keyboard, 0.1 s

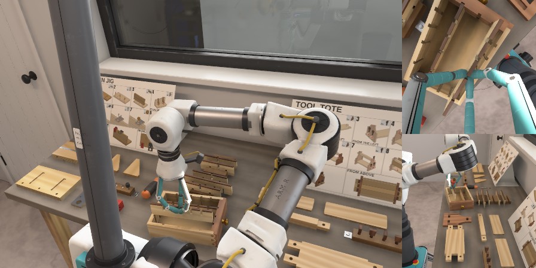R -132 724 700, 0 100 0, -26 0 -97, 1, tips 0 -9 199, 5 4 199, -4 4 199. Base. Camera 831, -5 55 83, 100 9 0

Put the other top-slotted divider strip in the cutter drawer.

> f2 i1
